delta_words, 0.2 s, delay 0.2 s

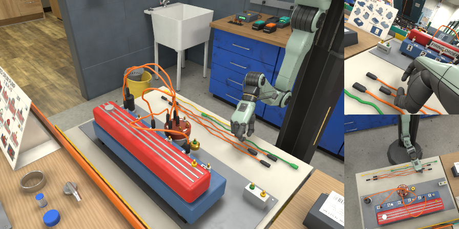R 319 751 843, 15 97 -21, -71 -4 -71, 10, tips 22 36 129, 23 77 131, 8 52 89, -14 48 80. Base. Camera 1618, 0 59 81, 100 1 0

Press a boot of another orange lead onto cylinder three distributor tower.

R right 15 down 7 near 4 tipnear 2 cw 1 tipright 5 open 1t500500500i500500499m500500500r500500500 B500500500
